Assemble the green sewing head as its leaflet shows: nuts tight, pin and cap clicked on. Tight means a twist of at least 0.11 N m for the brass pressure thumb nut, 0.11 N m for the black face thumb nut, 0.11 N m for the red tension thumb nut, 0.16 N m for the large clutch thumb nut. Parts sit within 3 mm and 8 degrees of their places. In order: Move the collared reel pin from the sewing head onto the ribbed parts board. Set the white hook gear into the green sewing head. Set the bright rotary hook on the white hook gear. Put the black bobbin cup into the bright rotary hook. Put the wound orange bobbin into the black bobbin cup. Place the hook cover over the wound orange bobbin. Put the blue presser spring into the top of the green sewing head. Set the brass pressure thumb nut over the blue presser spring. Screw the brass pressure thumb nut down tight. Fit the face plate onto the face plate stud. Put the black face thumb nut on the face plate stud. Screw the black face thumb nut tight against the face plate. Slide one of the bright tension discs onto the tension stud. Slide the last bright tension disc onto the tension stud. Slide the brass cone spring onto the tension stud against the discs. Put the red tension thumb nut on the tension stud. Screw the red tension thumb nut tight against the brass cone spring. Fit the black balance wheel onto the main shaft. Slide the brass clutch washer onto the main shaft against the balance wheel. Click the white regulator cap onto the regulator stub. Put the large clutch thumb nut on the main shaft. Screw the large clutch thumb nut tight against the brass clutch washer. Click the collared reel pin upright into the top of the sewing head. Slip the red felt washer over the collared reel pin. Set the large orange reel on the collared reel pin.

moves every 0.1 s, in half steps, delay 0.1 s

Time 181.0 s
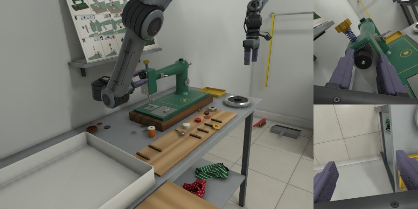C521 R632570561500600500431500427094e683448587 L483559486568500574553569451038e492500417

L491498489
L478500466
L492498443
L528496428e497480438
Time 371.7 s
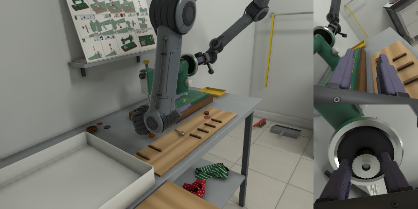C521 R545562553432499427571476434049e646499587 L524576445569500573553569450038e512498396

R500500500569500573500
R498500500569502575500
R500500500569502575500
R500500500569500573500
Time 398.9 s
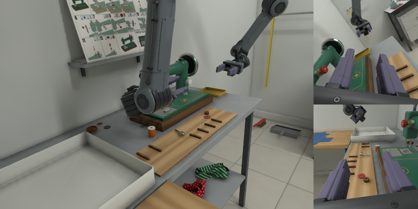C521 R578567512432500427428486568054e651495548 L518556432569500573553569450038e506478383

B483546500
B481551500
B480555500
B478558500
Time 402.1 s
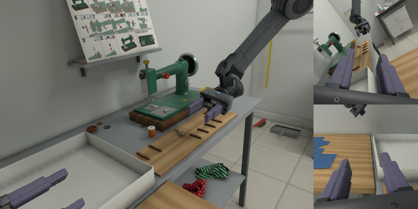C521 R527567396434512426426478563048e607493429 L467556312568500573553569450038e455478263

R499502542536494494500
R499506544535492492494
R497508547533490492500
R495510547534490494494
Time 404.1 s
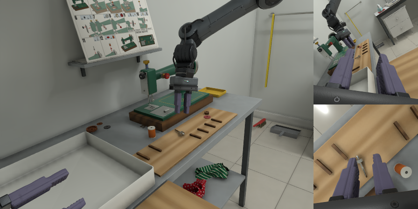C521 R519585438491596474406483470025e590485447 L467556312568500573553569450038e455478263

R493514527521482488500
R498510518515486488500
R499508512513488488500
R497510512511488491500
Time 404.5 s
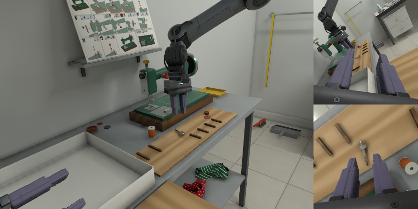C521 R518588443503599486409496458025e582485447 L467556312568500573553569450038e455478263

R494528515507492495500
R494544517
R495530509
R498510502
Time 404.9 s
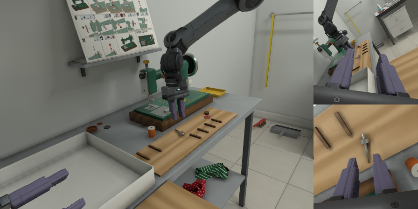C521 R516595446505599489411500454025e576486446 L467556312568500573553569450038e455478263

hold
hold
R502524496
R503546494500500498500
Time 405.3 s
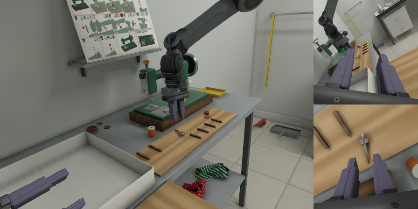C521 R516597446505599490411500454025e575486445 L467556312568500573553569450038e455478263

R503548492
R501540494
R504534498
R502530496498498500500
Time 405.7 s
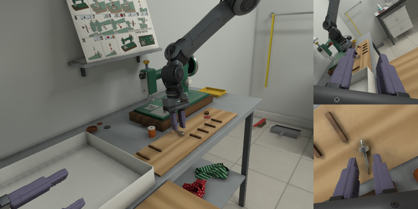C521 R517606444506599489411501454025e570488441 L467556312568500573553569450038e455478263

R500518498
R498508498
R502504502
hold
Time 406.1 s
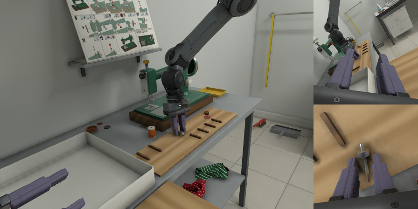C521 R517609444506599489411500454025e567489439 L467556312568500573553569450038e455478263

hold
R500500500500500500475
hold
hold
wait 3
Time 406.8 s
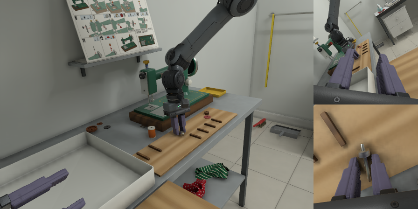C521 R517609444506599489411500454007e567489439 L467556312568500573553569450038e455478263

hold
hold
R500496500
R500474500e522492520
R502450504502502500500e542486533
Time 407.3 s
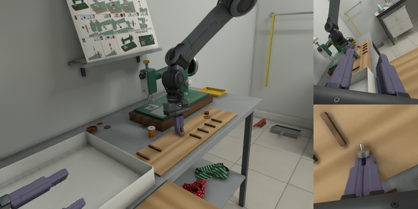C521 R517608444506599488411500454004e569489440 L467556312568500573553569450038e455478263

R512442515504500504500
R523444526509500507500
R539446542519500512500
R551442559528498517500
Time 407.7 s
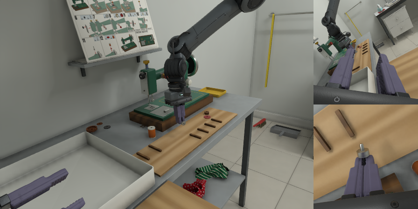C521 R521596448502600495411499454004e586484449 L467556312568500573553569450038e455478263

R558440564528498519500
R558438566528498519500
R556438564530498519500e598432527
R556436564530498519500
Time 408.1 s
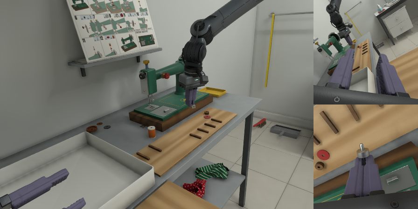C521 R533582463488598517412498452004e611471456 L467556312568500573553569450038e455478263

R558436566530498519500
R558436566530498519500
R558436566530500519500
R556434566530500519500
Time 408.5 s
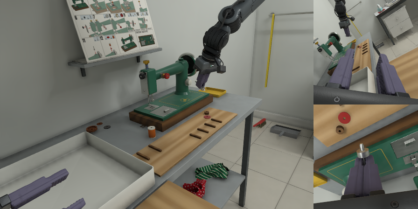C521 R546568477475589539413497451004e628455458 L467556312568500573553569450038e455478263

R556434566532498518500
R554436566532498518500
R544442563532500518500
R529448563532500518500
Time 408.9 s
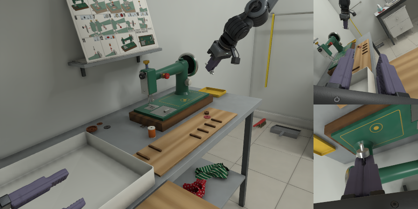C521 R559553491463573557414497449004e636443457 L467556312568500573553569450038e455478263

R515452565532500518500
R500456570533500520500
R479464577532500518500
R457472581532500518500e470554499
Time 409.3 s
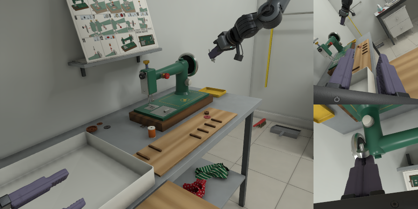C521 R561543506454551573415497448004e636447456 L467556312568500573553569450038e455478263

R439478580532500518500e454570499
R426486577532500518500e441582495
R422492573530500517500
R424492571530500517500
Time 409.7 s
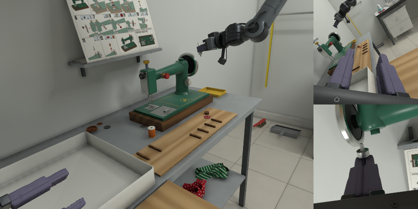C521 R547539524448525582415499447004e623464455 L467556312568500573553569450038e455478263

R431492566530502517500
R442498555528502515500
R460514535515500510500
R478528517504500504500
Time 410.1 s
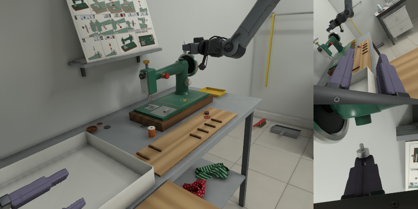C521 R533538537447501585415500447004e603480450 L467556312568500573553569450038e455478263

R491522507
R496510502
hold
hold
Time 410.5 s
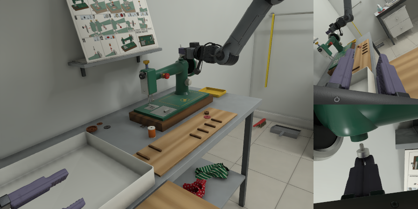C521 R531541539447500585415500447004e599482448 L467556312568500573553569450038e455478263

hold
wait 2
R500500502
hold
hold
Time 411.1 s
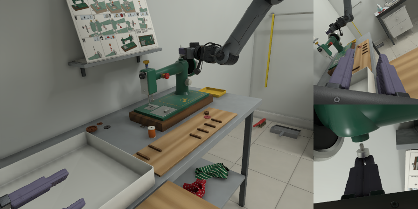C521 R531542539447500585415500447004e599482449 L467556312568500573553569450038e455478263

hold
R500504500
R498508500
R498510500
R498510500
